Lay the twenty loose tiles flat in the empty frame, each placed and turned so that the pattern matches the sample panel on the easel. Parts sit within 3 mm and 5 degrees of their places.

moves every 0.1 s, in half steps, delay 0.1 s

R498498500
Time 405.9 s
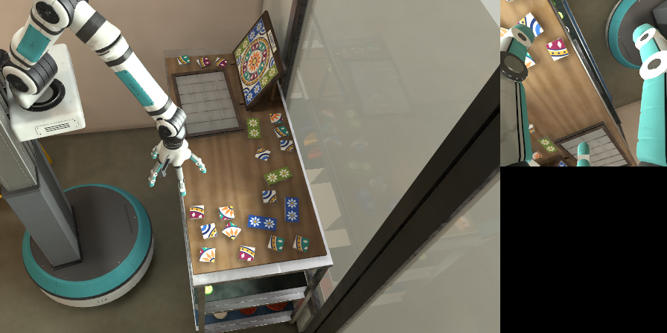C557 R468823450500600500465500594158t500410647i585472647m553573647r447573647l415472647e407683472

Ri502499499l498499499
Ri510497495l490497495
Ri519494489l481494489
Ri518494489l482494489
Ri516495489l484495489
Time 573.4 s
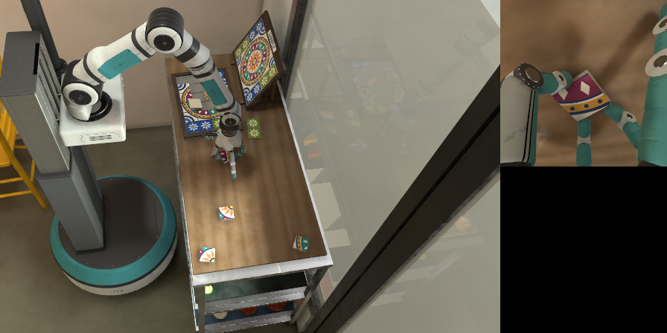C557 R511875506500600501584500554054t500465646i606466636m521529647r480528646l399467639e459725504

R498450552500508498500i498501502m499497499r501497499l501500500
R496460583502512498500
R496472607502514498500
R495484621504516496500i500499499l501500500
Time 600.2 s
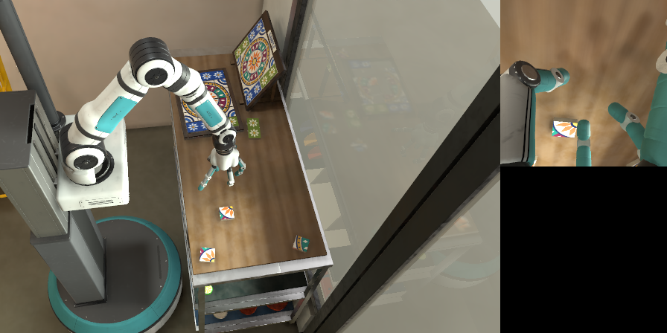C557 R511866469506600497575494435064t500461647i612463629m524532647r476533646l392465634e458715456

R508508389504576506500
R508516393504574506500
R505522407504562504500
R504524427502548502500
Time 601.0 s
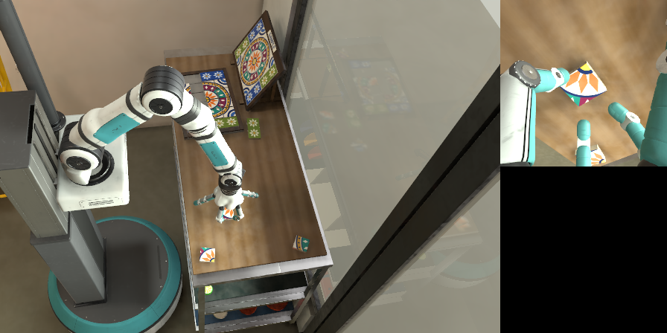C557 R513874441499600500517500401064t500461647i612463629m524532647r476533646l392465634e466720441

hold
hold
R498516500
R498534502t500502500m498498500r501499500l495499495
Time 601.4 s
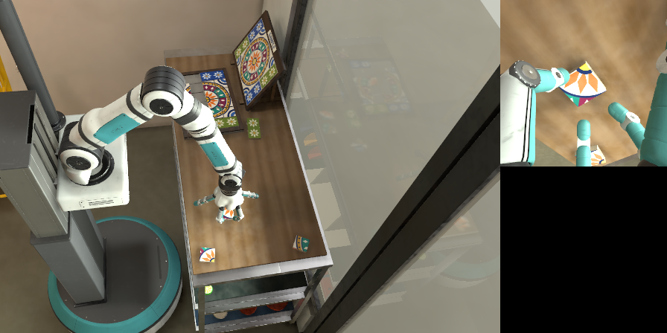C557 R513875441500600500517500402064t500461647i612463629m524532647r476533646l392465634e467721441

R498534502t500505500m496495500r503496500
R498522500500500498500t500505500
Rt500504500m497496500r503496500
Rt500502499m499498499r500499500
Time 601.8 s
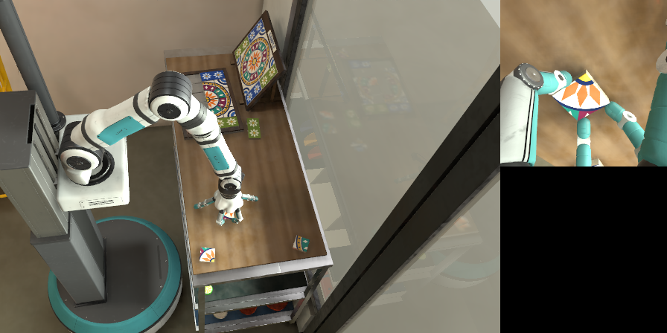C557 R513880442500600500517500402056t500465647i612463629m521529647r479529647l392465634e470725441

Rt500504498i496501503m498496498r501498499l498499498
Ri494502505m498497498l500499500
R498496500t500505499i494502505m498496499r502497499l501500501
R498480500i495502504l501500501
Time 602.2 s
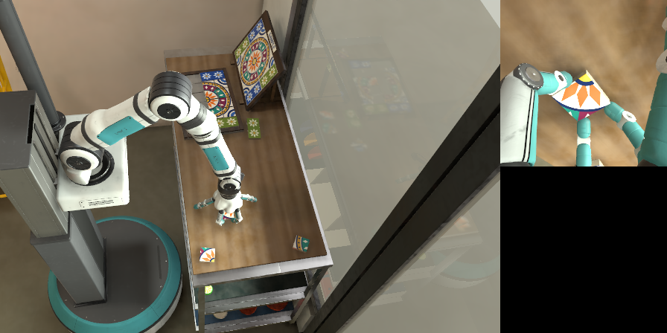C557 R513880442500600500517500402054t500465646i607465634m520528646r479529646l393465634e470725441

R498460502i495502504
R495448516i495502504l501501501
R489448539
R481456572498498500500i497501502r501497499
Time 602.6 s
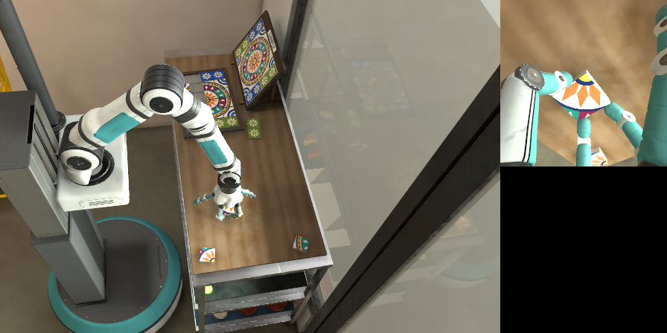C557 R512871446501600500517500402054t500465647i602467638m520528647r480529646l394466635e464718443

R475466598496498500500
R471476617496498500500
R468482627496498500500
R468486631496498498500
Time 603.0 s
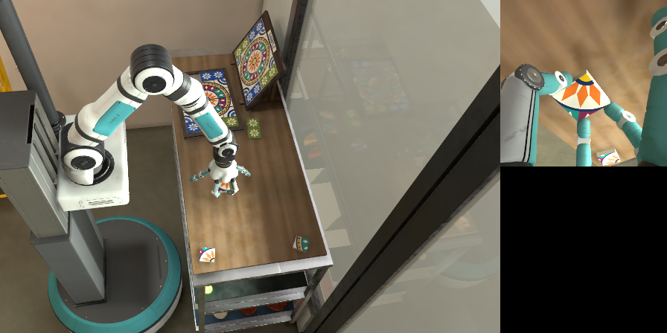C557 R506865469501600496519496402054t500465647i600468639m520528647r479529646l394466635e457714457

R468488631498498498500
R468492629498498500500
R468494629498498500500
R468496631498498500500
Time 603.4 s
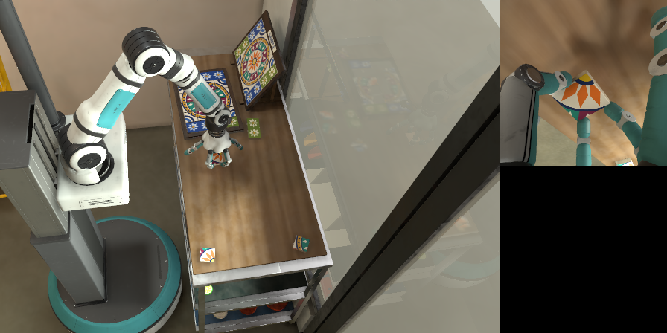C557 R499864498502600493520493402054t500465647i600468639m520528647r479529646l394466635e452716472

R468500631498498500500
R468502631498498498500
R468504631498496498500
R468506631498496500500
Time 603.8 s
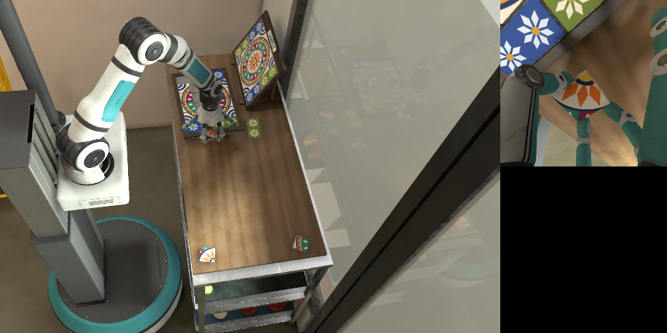C557 R492864526503599490522489403054t500465647i600468639m520528647r479529646l394466635e448721487

R468510629496498500500
R468514627
R469516623498498498500
R474520604
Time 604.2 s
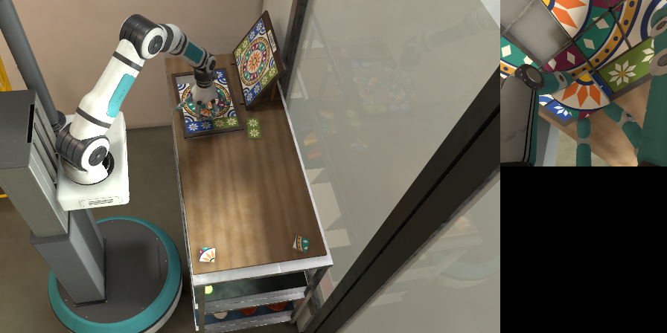C557 R486868554503599486523486404054t500465647i600468639m520528647r479529646l394466635e444733501

R478522580500498498500
R486518549500498500500t500505498i499500500m499495499l501500501
R494512525
R498504506
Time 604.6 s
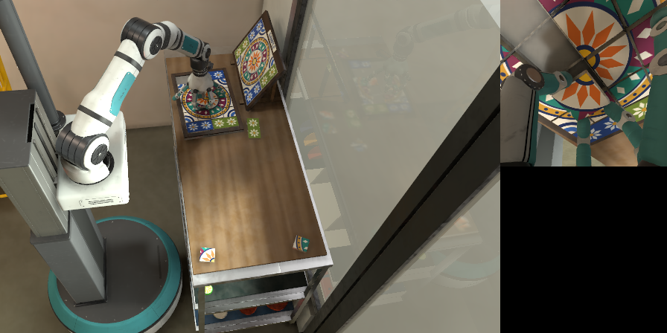C557 R482872566504599485524485404054t500465647i599468639m520528647r479529646l394466636e443741509

hold
hold
hold
R498506498500502500500
R498514498t500504499m499497499r500498500
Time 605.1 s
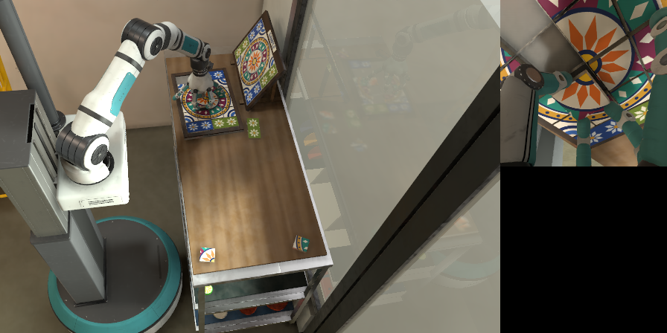C557 R482872566504599486524485404054t500465647i599468639m520528647r480529646l395466636e443742509

R498516498t500501500m500499500r500499500
R498510498t500499500m500501500r500501500
R498504498
Rt500499500m501501500r499501500
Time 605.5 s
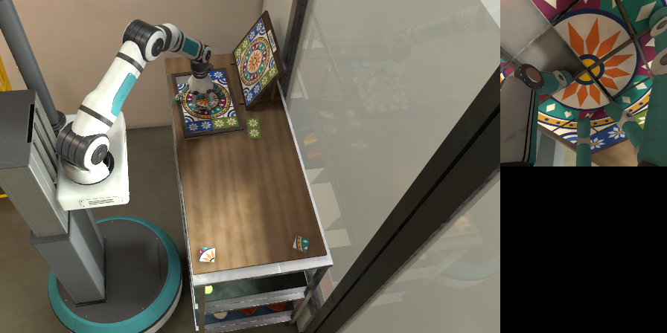C557 R482875566504599486523485404055t500464647i599468639m521528647r479529646l395466636e443744510

Rr499501500
Rt500497500m503502500r498502500
Rt500496500i504499498m503504500r498503500l498499498
Ri508498495m502503500r498502500l495498496
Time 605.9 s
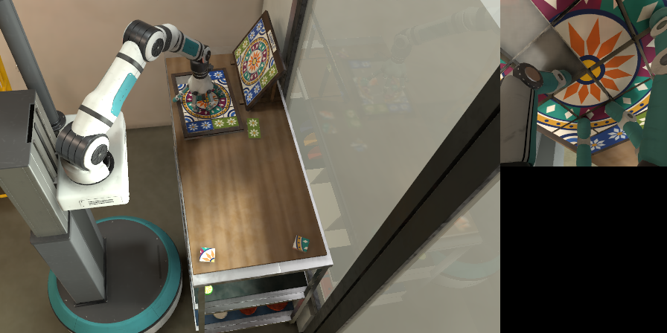C557 R482876566504599486523485404060t500462647i599468639m522530647r478531646l395466636e443744510

Ri510497493
Ri508497493m500500499l496499497
Ri506498495l496499497
R500486496l496499496
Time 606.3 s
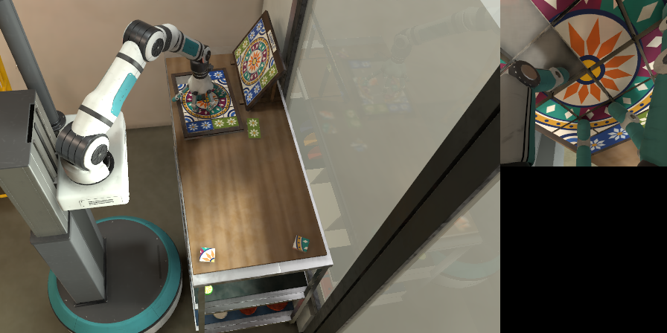C557 R482876566504599486523485404064t500460647i609464632m524532647r477532647l391465633e443744510

R500474494i502499498
R500466478i501500499l496499496
R503466458502502500500l496499496
R504468427502504500500
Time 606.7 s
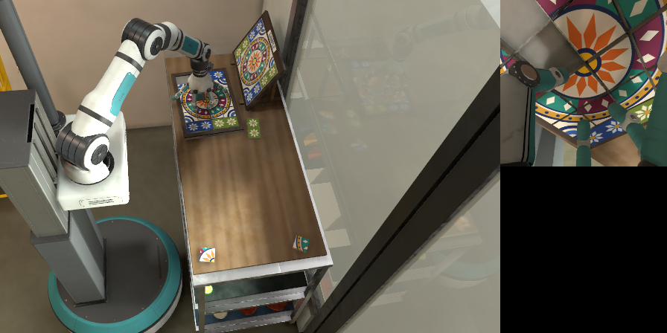C557 R483871564504599486523485404064t500460647i612464629m524532646r477532647l391465632e443738506

R508472401502506500500
R509478381502506500500
R510482371502504502500
R510484367502504502500
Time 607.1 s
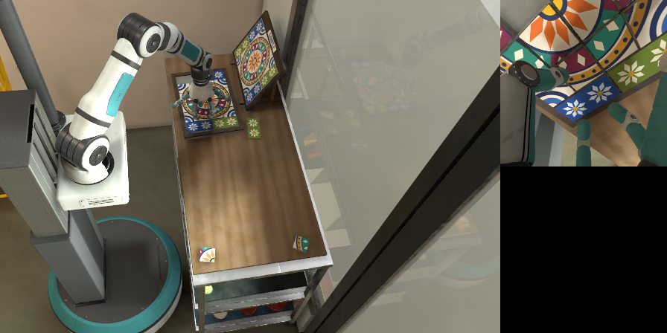C557 R485866542503599488520488403064t500460647i612464629m524532646r477532647l390465632e444725493

R512486367502506500500
R510488367502506500500
R510488367502506500500
R510490367502506502500
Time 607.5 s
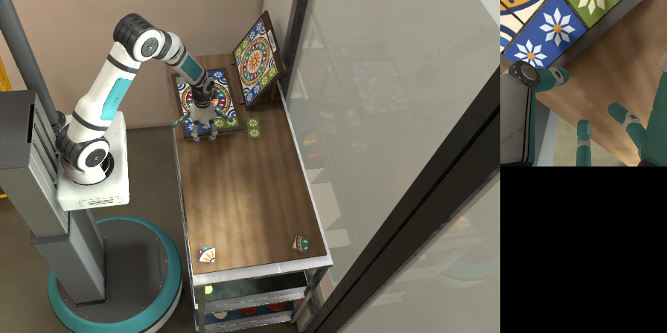C557 R488863514502600490516490402064t500460647i612464629m524532646r477532647l390465632e446715478

R512494365502504502500
R512496365502504500500
R510498367502506500500
R510498369502506500500
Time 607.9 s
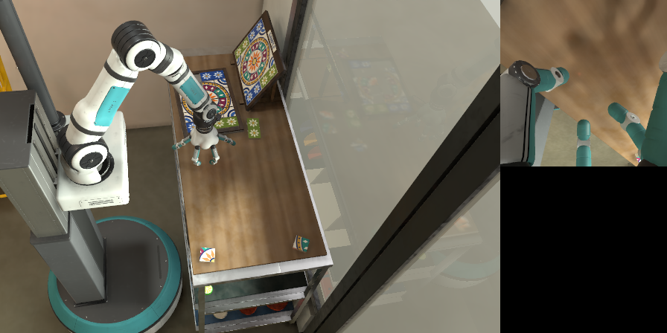C557 R490862486501600493513493401064t500460647i612464629m524532646r477532647l390465632e448710464

R512500367502506500500
R512502365502504500500
R512504367502504500500
R512506367502506500500
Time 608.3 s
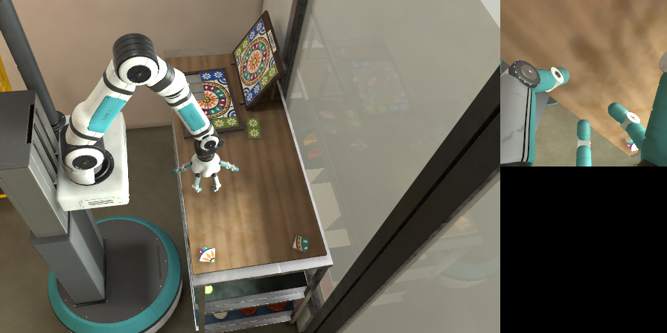C557 R493863457500600496509496400064t500460647i612464629m524532646r477532647l390465632e450708449

R512508367500506500500
R512510367500506500500
R512512367502504500500
R512518367502504500500
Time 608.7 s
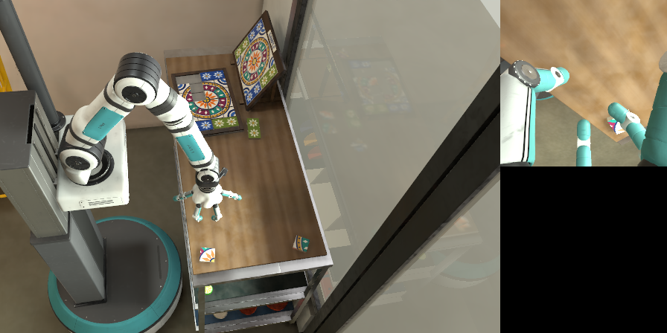C557 R496865430500600498504498400064t500460647i612464629m524532646r477532647l390465632e454710433

R510522373500506500500
R510526391500504500500
R508528415500504500500
R506524447
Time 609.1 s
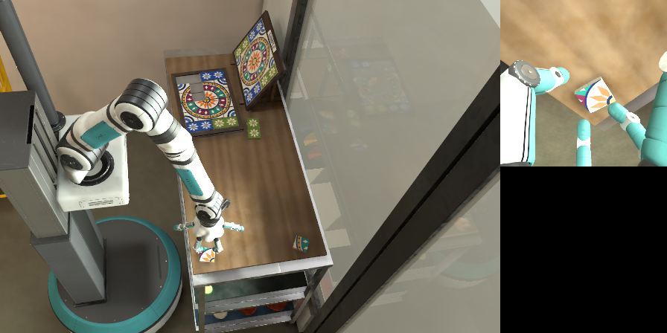C557 R498870405500600500501500400064t500460647i612464629m524532646r477532647l390465632e458716419

R502518474
hold
R500502498
hold
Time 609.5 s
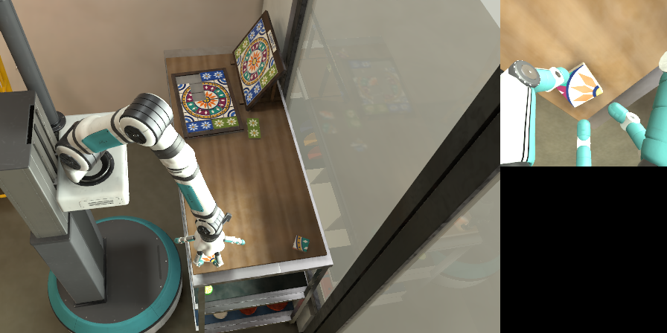C557 R499874399500600500500500400064t500460647i612464629m524532646r477532647l390465632e459719417

hold
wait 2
R496498502
hold
hold
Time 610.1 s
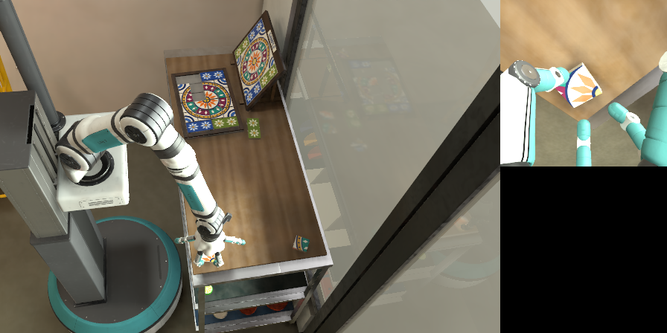C557 R499874400500600500500500400064t500460647i612464629m524532646r477532647l390465632e459718417

hold
R496502500500502500500
R494506502502504500500
R492510503502506500500
R492514503500506500500
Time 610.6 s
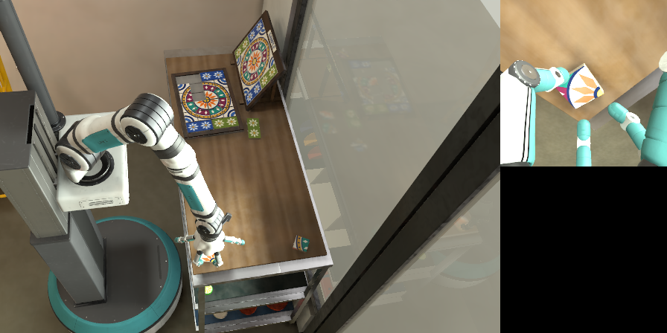C557 R498875400500600500498500400064t500460647i612464629m524532646r477532647l390465632e460719416

R494520502
R496522500t500503499m499499500r501499500
R498518500t500506499m497497500r503496500
R498514500
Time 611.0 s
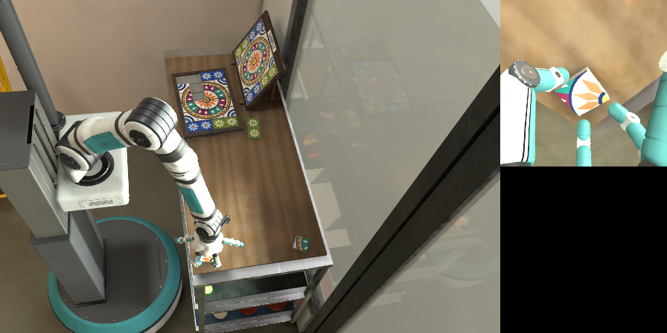C557 R498879400499600500496500400063t500461647i612464629m523532646r477532646l390465632e463722415

R500506500500500498500t500504500m497496500r503496500
Rt500499500m500499500r500499500l497499497
Rt500503499i497501503m499498499r501497499l499499498
Ri495501504r501498499l501500501
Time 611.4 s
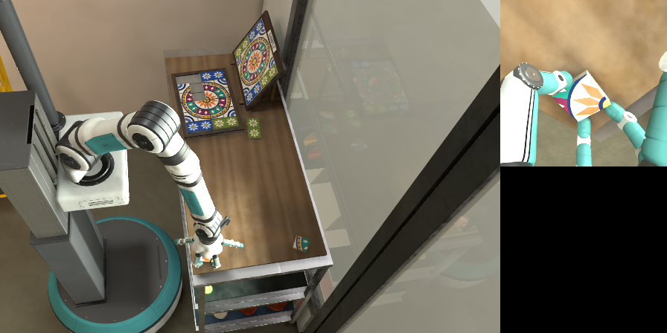C557 R498880400500600500496500400056t500465646i612464629m521529647r479529647l390465632e463723415

R498496500t500504499i494502505m499498499r502497499l502500501
R498478500i494502505l501500501
R496460504i495502504l501501501
R495450518i495502504l504501503
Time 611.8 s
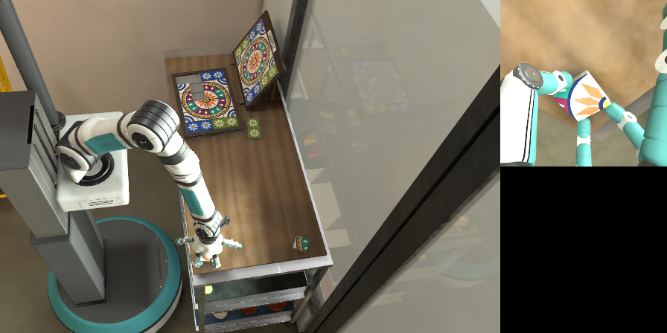C557 R498878400500600500496500400055t500465646i606466635m521529646r479529646l393465634e461720416

R493448541498498500500i495502504l502501501
R491454571498496500500
R489464597498496500500l502501502
R489474617498496500500i498500501l505501503
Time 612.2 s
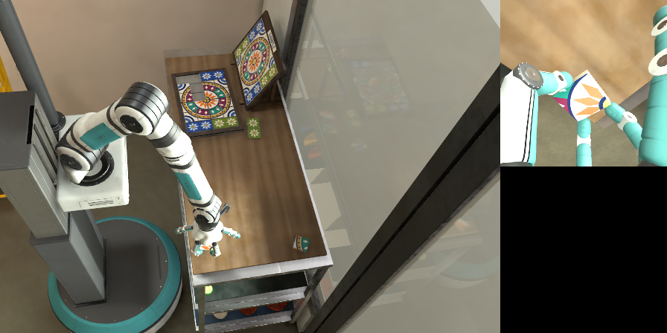C557 R497869409500600499498499400055t500465646i601468639m521529646r480529646l396466636e456714423

R488482627498494500500
R486486629498494500500r501497499l501500500
R484486630498494500500l501500500
R486488629500494500500
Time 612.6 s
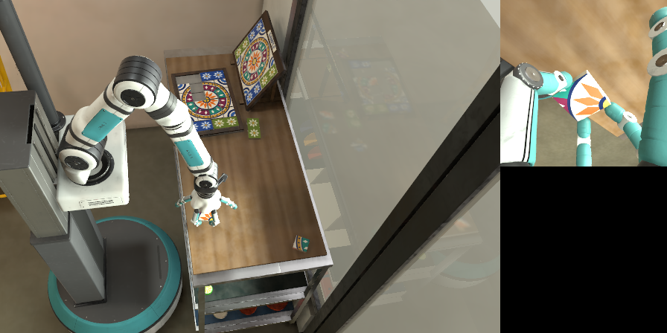C557 R494864438500600496502496400055t500465646i599468640m521529646r479529646l400467639e451708443

R486490629500494500500
R488490631500494500500
R486492631498494500500
R486494631498494500500
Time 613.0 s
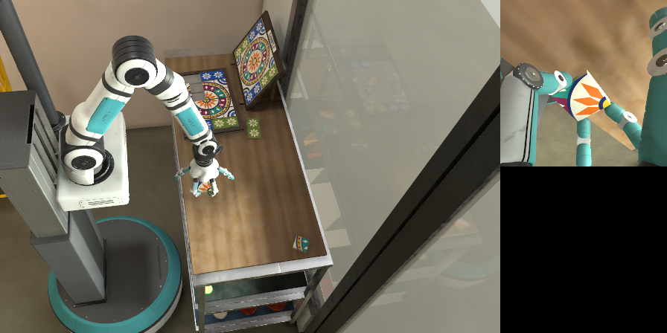C557 R491862466501600494506494400055t500465646i599468640m521529646r479529646l401467639e448708457

R486496629500494500500
R486498629500494500500
R488500629500494500500
R488500631500494500500
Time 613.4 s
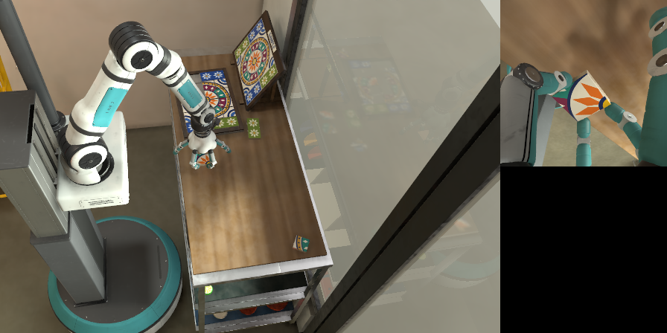C557 R488862494502600491511491401055t500465646i599468640m521529646r479529646l401467639e445711472

R488502631500494500500
R486504629498494500500
R486506629498494500500
R486508629500494500500
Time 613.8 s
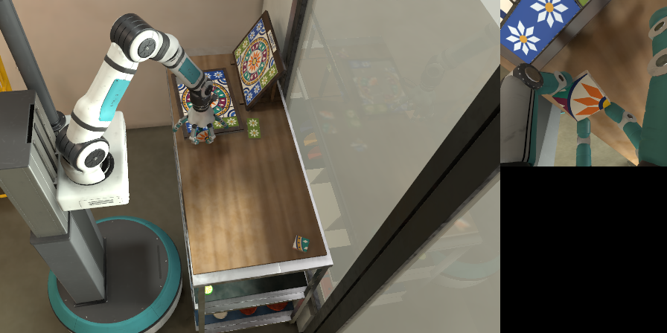C557 R485863522502599489515489402055t500465646i599468640m521529646r479529646l401467639e444719486

R488510629500494500500
R488510627498494500500t500504499m500498500
R486510627498494500500
R486514625500494498500
